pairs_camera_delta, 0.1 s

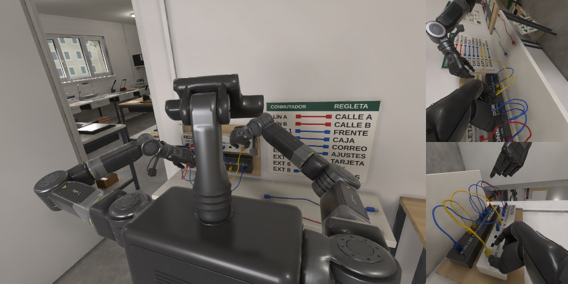R 130 19 985, 28 39 88, -94 -6 33, 12, tips 15 27 124, 16 67 125, 6 43 74, -10 40 66, -22 40 59. L -113 107 949, 12 47 87, -99 7 9, 13, tips 15 -27 124, 15 -66 126, 6 -44 74, -10 -41 65, -21 -39 59. Base. Camera 1456, -10 -93 -36

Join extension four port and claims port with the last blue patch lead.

R: position x=-1 y=+1 z=-43 rotation rx=-0.1 ry=+1.6 rz=+0.8 grip=-1 thumb thumb_x=+0 thumb_y=+0 thumb_z=+0 index index_x=+0 index_y=+0 index_z=+0 middle middle_x=+0 middle_y=+0 middle_z=+0 ring ring_x=+0 ring_y=+0 ring_z=+0 little little_x=+0 little_y=+0 little_z=+0 | L: position x=+6 y=+1 z=-3 rotation rx=-0.1 ry=-0.7 rz=-0.3 grip=-1 thumb thumb_x=+0 thumb_y=+0 thumb_z=+0 index index_x=+0 index_y=+0 index_z=+0 middle middle_x=+0 middle_y=+0 middle_z=+0 ring ring_x=+0 ring_y=+0 ring_z=+0 little little_x=+0 little_y=+0 little_z=+0 | base forward=+0 left=+0 turn_left=+0.0
